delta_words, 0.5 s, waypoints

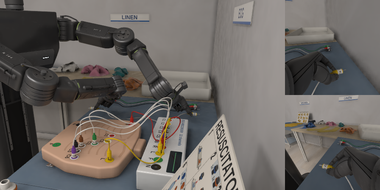R -206 374 996, -63 77 9, 16 1 99, 2, tips 13 29 105, 13 50 106, 6 37 54, -8 34 49, -18 34 44. L 205 375 934, 64 76 -11, -14 -3 -99, 2, tips 13 -28 104, 13 -49 105, 6 -37 54, -8 -35 48, -18 -34 44. Base. Camera 431, 0 30 95, 100 0 0

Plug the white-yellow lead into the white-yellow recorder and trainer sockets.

R right 24 up 59 near 58 tipnear 11 cw 9 tipright 20 close 2t502513495i502487495m500500499r499501499l500501499 L left 47 up 52 near 8 tipnear 22 ccw 24 tipleft 16 close 2t501488497i502511496m500499499r499499499l500500500 B500500500
